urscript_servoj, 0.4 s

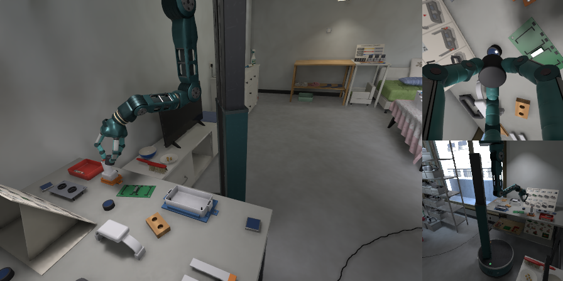R joints -36 -7 106 -36 -49 -124, 433 191 186, 34 19 -92, -94 9 -33, 29, tips 0 -22 152, 19 11 152, -21 12 152. Torso joints 838. Base. Camera 130 938 601, -13 -87 -47, -98 18 -6
servoj([-0.6343, -0.1178, 1.8450, -0.6310, -0.8482, -2.1585])
rq_move(206)
set_thumb([0.000, -0.022, 0.152])
set_index([0.019, 0.011, 0.152])
set_middle([-0.021, 0.012, 0.152])
set_torso([0.838])
set_base([0.000, 0.000, 0.0000])

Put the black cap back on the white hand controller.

servoj([-0.3489, 0.1473, 1.6479, -0.4378, -1.1444, -2.4418])
rq_move(232)
set_thumb([0.000, -0.002, 0.142])
set_index([-0.007, -0.004, 0.136])
set_middle([0.004, -0.002, 0.138])
set_base([0.000, 0.000, -0.0001])
